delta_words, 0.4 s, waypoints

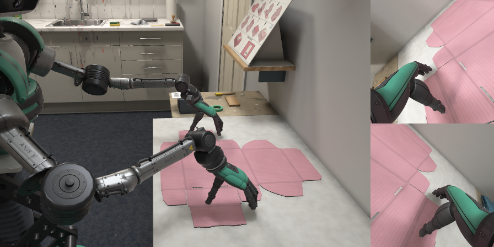R 130 582 713, -6 100 -1, 99 6 9, 96, tips 15 -12 123, 21 106 124, 4 106 125, -13 107 122, -28 104 102. L 84 587 1139, -8 100 -1, -99 -8 -10, 96, tips 15 12 123, 21 -106 124, 4 -106 125, -13 -107 122, -28 -104 102. Base. Camera 1415, 0 43 90, 100 -1 0

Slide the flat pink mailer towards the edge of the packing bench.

R left 1 down 15t500500500i500500500m500500500r500500500 L down 15 tipaway 0 B500500500
